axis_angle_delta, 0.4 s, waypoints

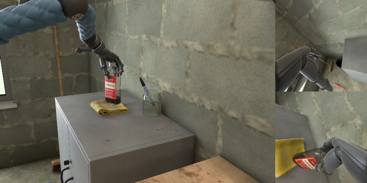R 519 -507 197, -10 -33 -94, 96 -28 -1, 36, tips 17 19 124, 26 72 124, 6 72 124, -15 70 121. L 497 -57 451, 0 0 -100, -100 0 0, 96, tips 17 13 122, 29 -106 123, 6 -107 125, -18 -107 121. Camera -503 -958 448, 91 29 -29, 31 -95 2

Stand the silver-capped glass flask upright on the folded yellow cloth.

right position: 3.5 1.3 0.2; rotation: -0.01 -0.16 -0.99 4.1; gripper: 2.1; thumb: 0.2 3.0 -0.9; index: -0.1 -1.8 -0.5; middle: 0.0 -1.0 -0.3; ring: 0.0 -0.4 -0.1
left position: -0.1 0.0 0.0; rotation: -0.59 -0.74 -0.34 0.1
